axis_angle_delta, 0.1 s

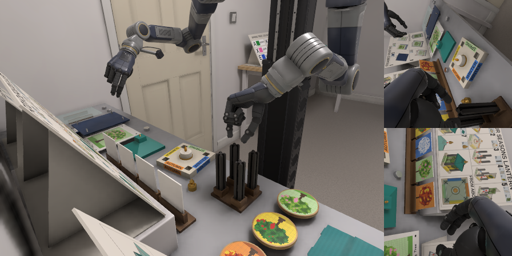R 431 -363 989, 38 -27 -88, 67 74 6, 22, tips 15 28 124, 24 65 125, 6 65 125, -10 40 66, -21 39 59. L 367 96 932, 47 -1 -88, 3 100 0, 15, tips 15 -26 124, 15 -67 125, 6 -44 74, -10 -40 66, -21 -39 59. Base. Camera 814 391 1204, -63 -65 -42, -69 72 -6

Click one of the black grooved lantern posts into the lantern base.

right position: 0.0 0.0 0.0; gripper: 2.2; thumb: 0.0 0.0 0.0; index: 0.0 0.0 0.0; middle: 0.0 0.0 0.0; ring: 0.0 0.0 0.0; little: 0.0 0.0 0.0
left position: 0.3 -0.1 -1.6; rotation: 0.76 0.23 0.61 0.5; gripper: 1.5; thumb: 0.0 0.0 0.0; index: 0.0 -0.1 0.0; middle: 0.0 0.0 0.0; ring: 0.0 0.0 0.0; little: 0.0 0.0 0.0
base: 0.0 0.0 0.0
